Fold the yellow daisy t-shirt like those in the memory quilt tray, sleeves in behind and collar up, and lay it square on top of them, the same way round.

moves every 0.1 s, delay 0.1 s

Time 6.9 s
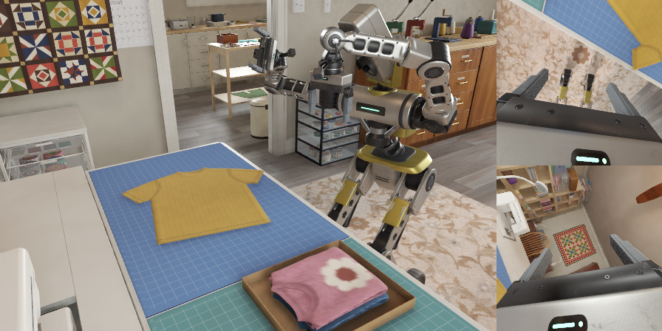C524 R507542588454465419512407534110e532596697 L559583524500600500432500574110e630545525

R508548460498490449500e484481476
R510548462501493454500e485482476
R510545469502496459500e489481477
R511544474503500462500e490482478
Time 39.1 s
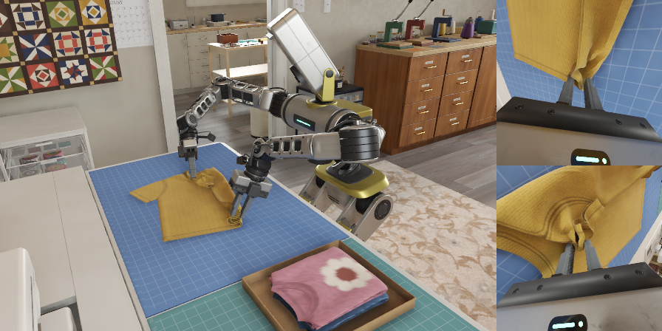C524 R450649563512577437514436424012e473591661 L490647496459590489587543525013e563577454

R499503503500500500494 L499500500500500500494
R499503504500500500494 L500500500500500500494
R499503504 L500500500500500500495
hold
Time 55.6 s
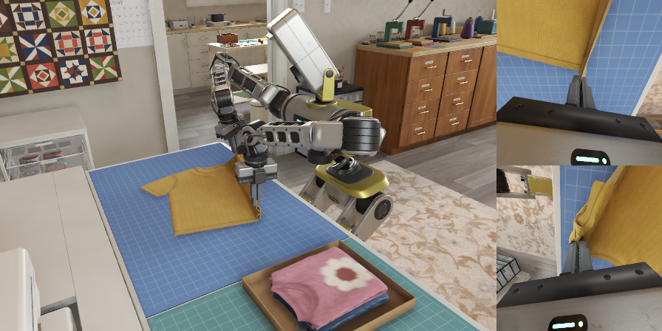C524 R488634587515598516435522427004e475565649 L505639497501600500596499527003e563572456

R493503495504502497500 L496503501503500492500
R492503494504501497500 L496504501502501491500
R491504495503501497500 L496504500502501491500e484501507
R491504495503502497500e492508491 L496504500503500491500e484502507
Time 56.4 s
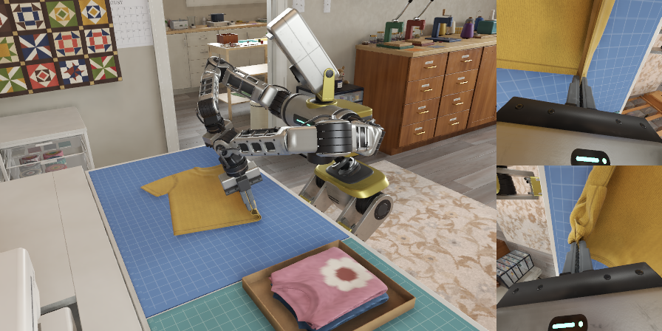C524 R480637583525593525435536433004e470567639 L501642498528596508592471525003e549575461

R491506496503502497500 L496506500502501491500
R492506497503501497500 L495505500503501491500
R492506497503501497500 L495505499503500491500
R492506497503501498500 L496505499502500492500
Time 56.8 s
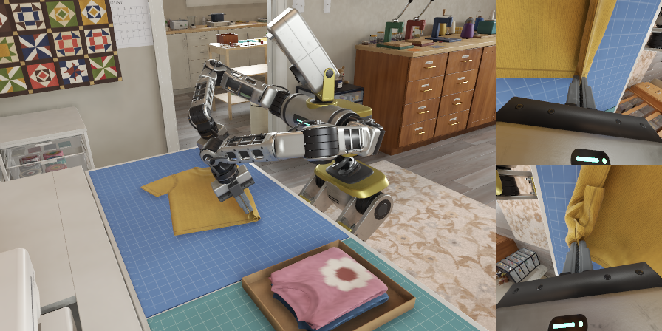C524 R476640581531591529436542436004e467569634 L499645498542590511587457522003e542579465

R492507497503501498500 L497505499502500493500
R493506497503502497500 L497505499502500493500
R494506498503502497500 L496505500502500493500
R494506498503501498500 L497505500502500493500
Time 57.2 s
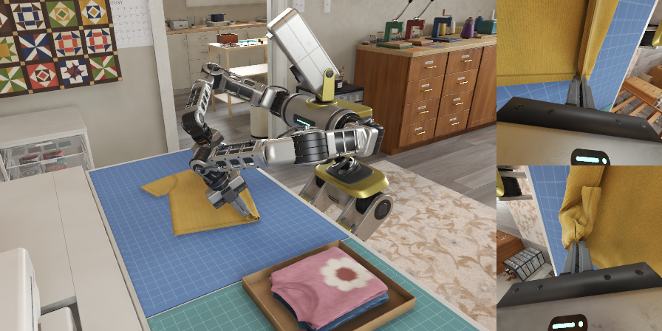C524 R473643580535588532436548440004e465572630 L497647497552585514582447521003e537584469

R495506498502501498500 L498504499502501494500
R495506498502501498500 L498504499501501494500
R496505499502500498500 L498503500501500495500
R496504499502500499500 L498503500501500496500
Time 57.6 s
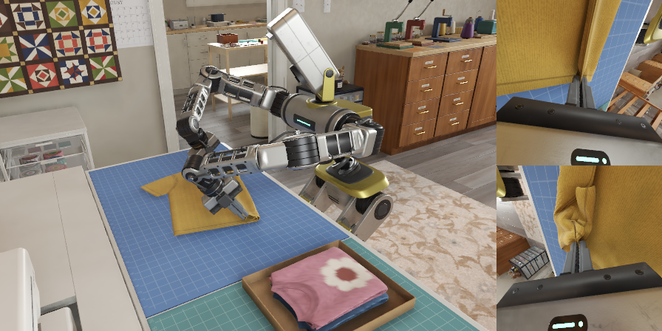C524 R470646579538585535437552442004e464574627 L496649497560579515576438519003e532588472

R498502499 L499502500501500497500
hold
hold
hold
hold
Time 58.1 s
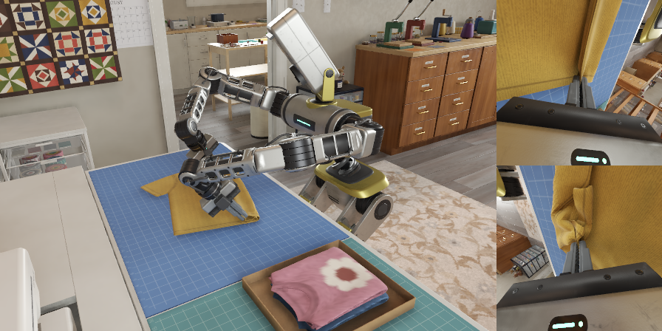C524 R470646579539585536437553443004e464575625 L496649497562577516574436519003e530590474

L501498500500500500510
L503497501500500500517
L504497501
L503497501
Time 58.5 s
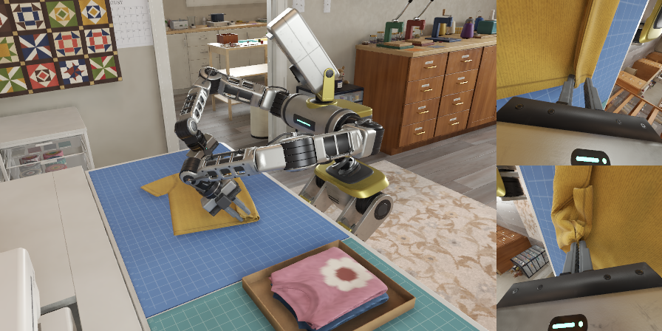C524 R470646579539585536437553443004e464575625 L497649497562577516574436519020e531589474

L500496500
L496495499
L493492498e496496506
L492489498e495493508
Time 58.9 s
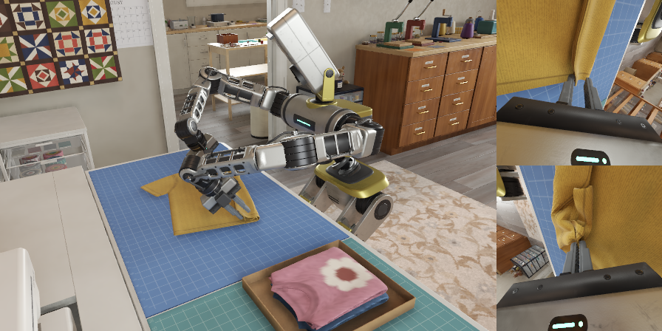C524 R470646579539585536437553443004e464575625 L496647497562577516574436519020e531589474

L491488497
L491489498
L493492498
L495494499500500501500
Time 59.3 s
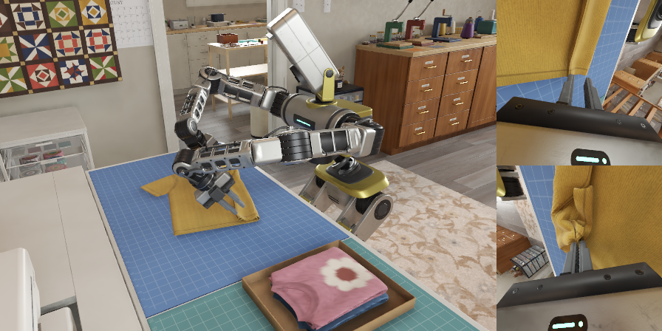C524 R470646579539585536437553443004e464575625 L492642496562577516574436519020e528587477

L497495501500498502500
L498495503500496503500
L499495505500494504500
L499495507499494505500
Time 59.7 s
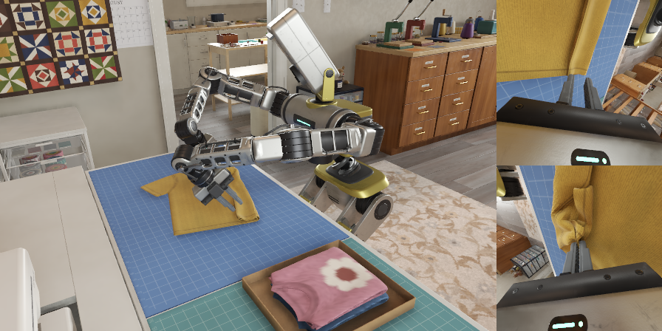C524 R470646579539585536437553443004e464575625 L491639497559579518576438522020e529585477

L499494509499493505500
L498494511500493506500
L498494513500492507500
L499495514500492506500
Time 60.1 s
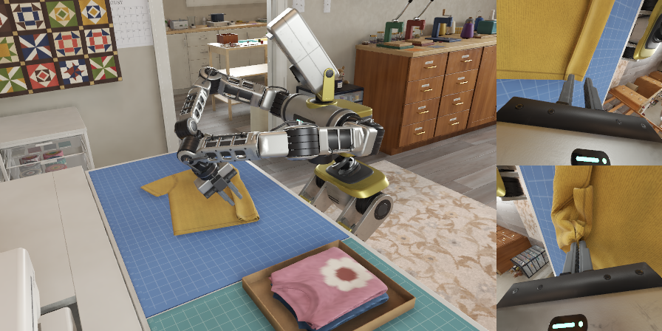C524 R470646579539585536437553443004e464575625 L490637501549584524578445530020e532582474

L499497509e505501495
L499499503500499501500e501512495
Le501518494
Le500519495
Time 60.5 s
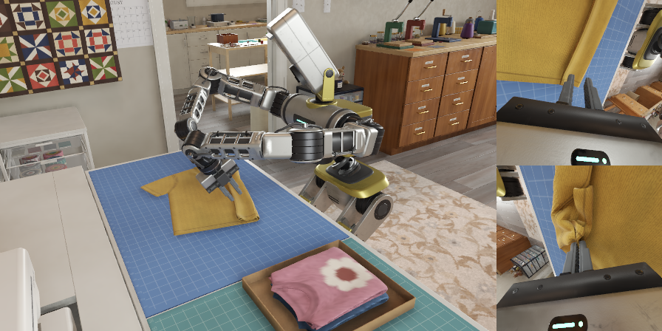C524 R470646579539585536437553443004e464575625 L490636505544586526579449535020e535583471

Le498520497
R500501500 L500500500500500500480e498519498
L500499507500497502500e503512496
L499496516499493505500
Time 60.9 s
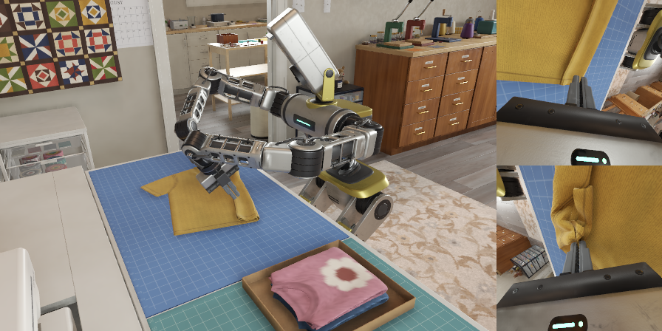C524 R470646579539585536437553443004e464575625 L490636505544586526579449535000e535591469

L498495522499491507500
L498495524500490508500
L498496526500490508500
L498497529500490508500
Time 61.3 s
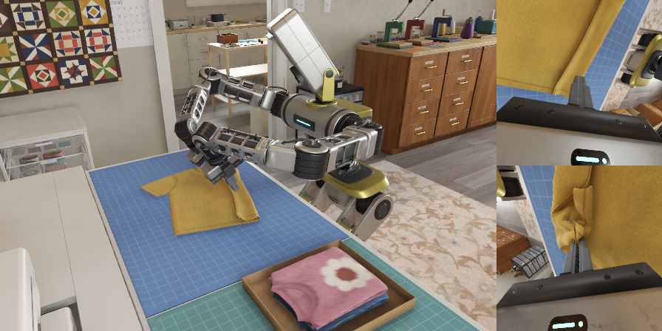C524 R470646579539585536437553443004e464575625 L490634515530590531578458547000e537591466

L498498531499490508500
L498498532499490508500
L498499533500490509500e500493501
L498500533500489509500
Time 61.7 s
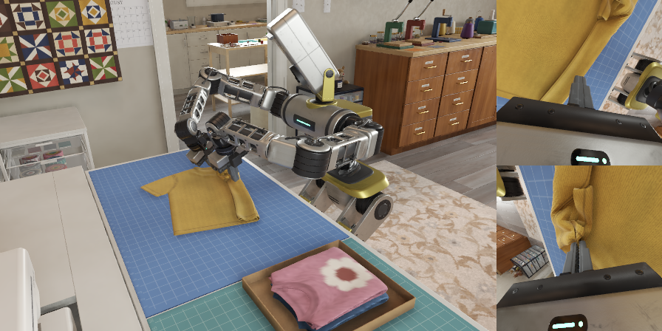C524 R470646579539585536437553443004e464575625 L489633529513593533574469559000e538590466

L498501534500489508500
L497501535500490508500
L497502534499490508500
L497503534499489509500
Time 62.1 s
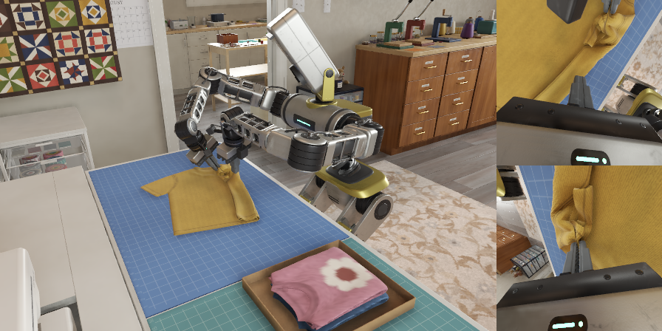C524 R470646579539585536437553443004e464575625 L488633544495594533567478571000e536587469

L497503533500489509500e490488514
L497504531500490508500e488487518
L497505529500490508500
L497506528500490508500
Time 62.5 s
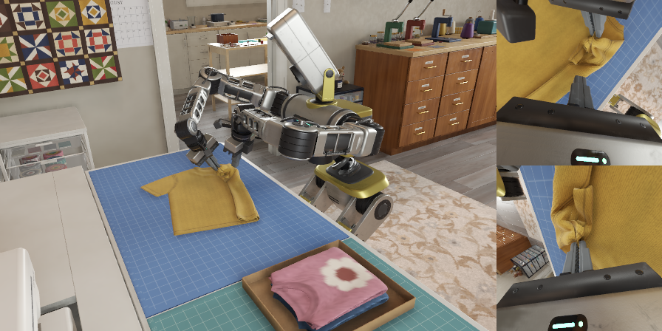C524 R470646579539585536437553443004e464575625 L487635559478593530557487581000e531582476

L498506526500491507500
L498507524500491507500
L497507522500491507500
L497507519499492507500
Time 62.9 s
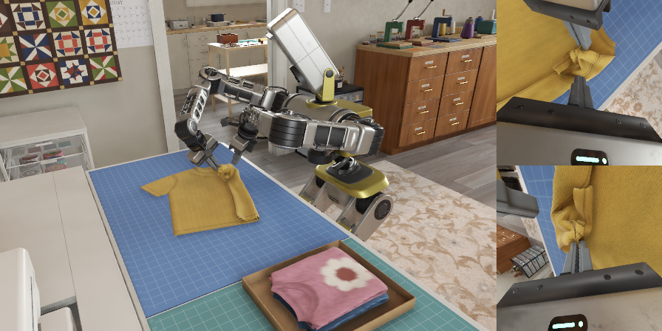C524 R470646579539585536437553443004e464575625 L487638570463589526546493588000e525579485

L497508517499492507500
L497508515500492506500
L497507512500493505500
L497507510499494505500e494497519
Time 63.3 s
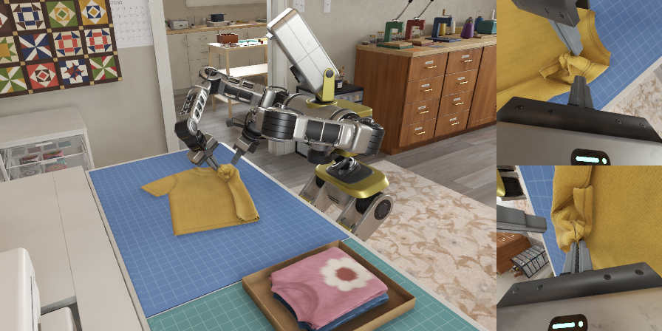C524 R470646579539585536437553443004e464575625 L485641577452585521535497593000e521578495

L498507508499494505500
L498506507500495505500
L499504504
L500501501500499501500
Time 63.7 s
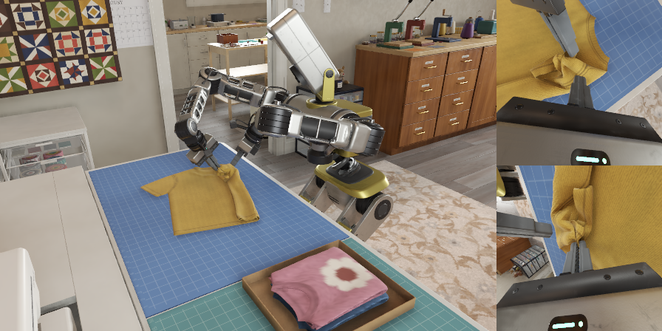C524 R470646579539585536437553443004e464575625 L485644581445582516528500596000e519577503

L500500500
hold
hold
L499501501
L498503501
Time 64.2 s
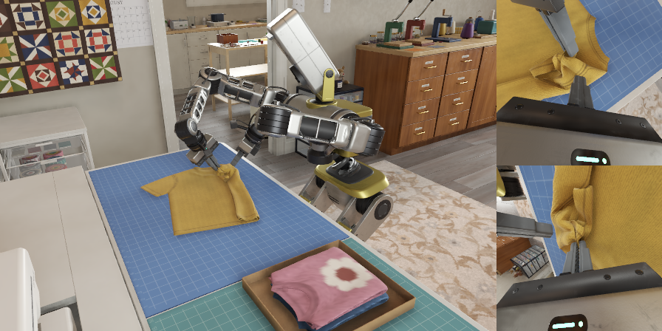C524 R470646579539585536437553443004e464575625 L484644581444582515527500596000e518577504

L497505501
L496506502
L496508502
L496509502
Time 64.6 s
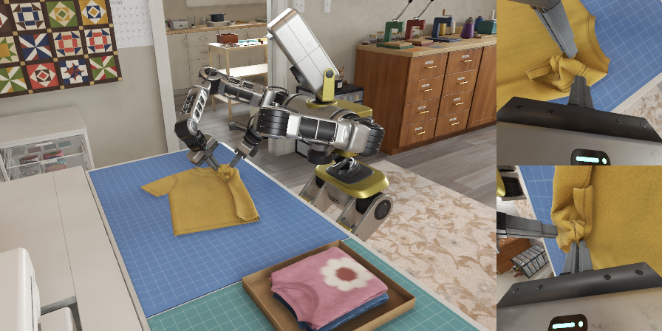C524 R470646579539585536437553443004e464575625 L483647582444582516528500596000e518579505

L495509502
L495508502
L497506502
L498504502
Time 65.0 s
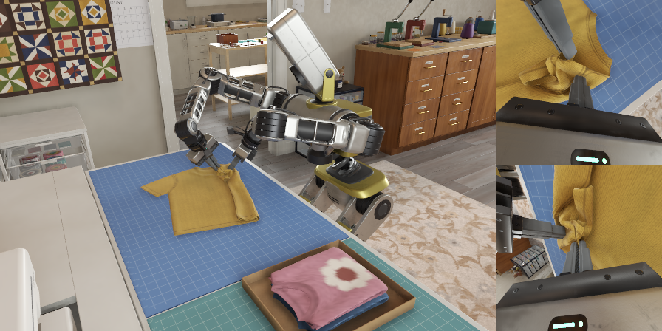C524 R470646579539585536437553443004e464575625 L481651583444582515527501596000e517582506

L498502501
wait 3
L500502500
L500503500
L500503500500500499500
R499500500
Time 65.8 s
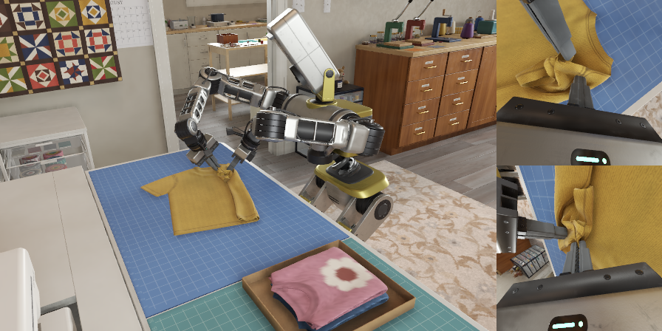C524 R470646579539585536437553443004e464575625 L481651583444581516527500596000e516582507

R498500499
R497500498
R496499497
R495499497e500498494
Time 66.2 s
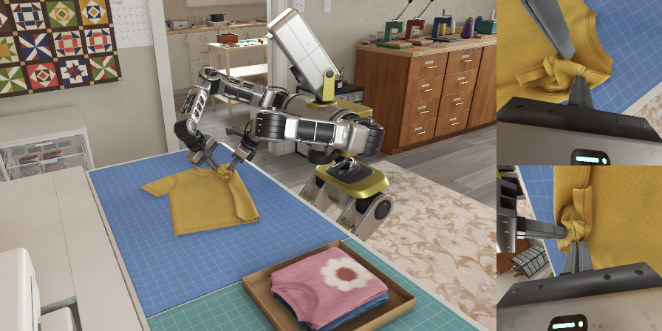C524 R469646578539585536437553443004e463575625 L481651583444582516527500596000e516582507

R494499497e500498495
R494499496e500499495
R494500496
R494499496
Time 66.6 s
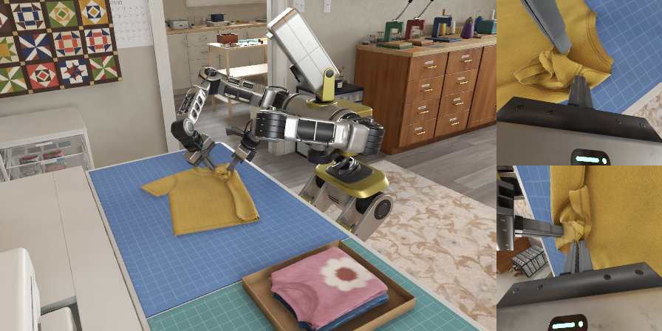C524 R467646577539585536437553443004e463575622 L480651583444582516527500596000e516582507

R493499496
R494499496
R495499497 L501503500
R496499497
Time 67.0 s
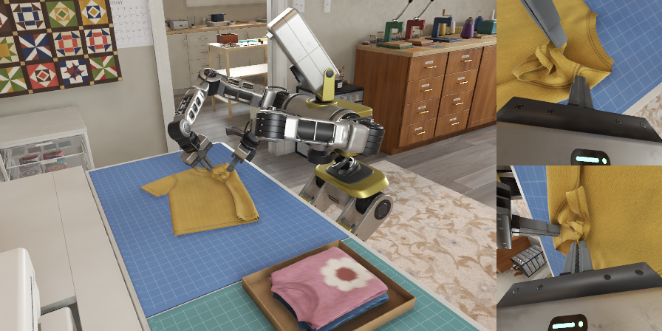C524 R464646576539585536437553443004e463575621 L480651583444582515527500596000e516582507

hold
hold
R498499499
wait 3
L502504501
hold
R498499498 L503505501
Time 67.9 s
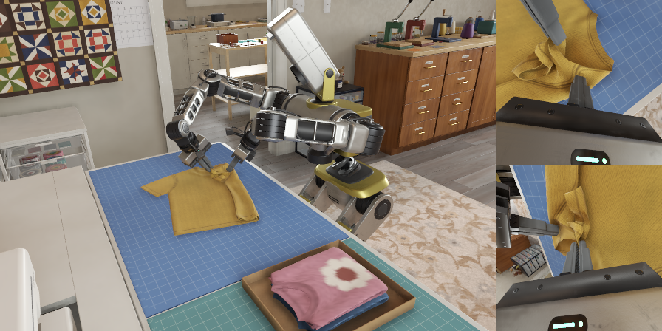C524 R464646575539585536438553443004e463576620 L480651583444581515527501596000e516582507

R497499498
R496499498
R495499498
R495499497
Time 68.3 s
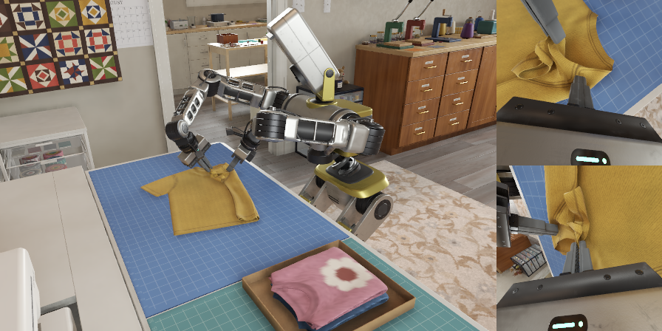C524 R463646575539584537438554443004e463576619 L480651583444581515527501596000e516582507

R495499496
R495498496
R495498497
R494498497
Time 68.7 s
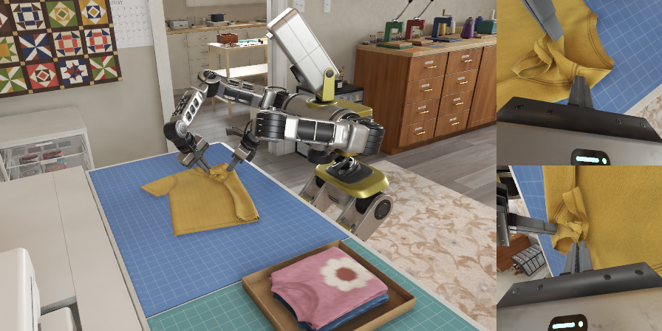C524 R462646574539584537438554443004e463576618 L480651583443581515527501596000e516582507

R494498497
R495498497
R496499497
R496499497
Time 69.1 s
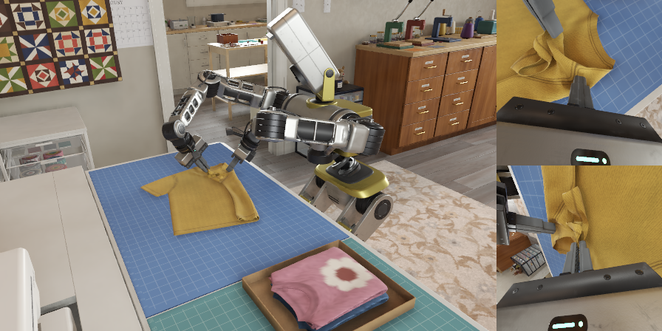C524 R461645574540584537438554443004e463576618 L480651583443581515527501596000e516582507

hold
hold
R497498498499501501509
hold
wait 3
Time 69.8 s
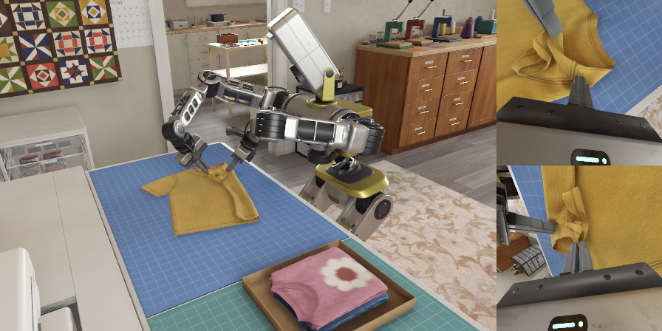C524 R461645574540584537438554443004e463577618 L480651583443581515527501596000e516582507

R498499499500500500509
hold
R500500500500500500497
R500501500
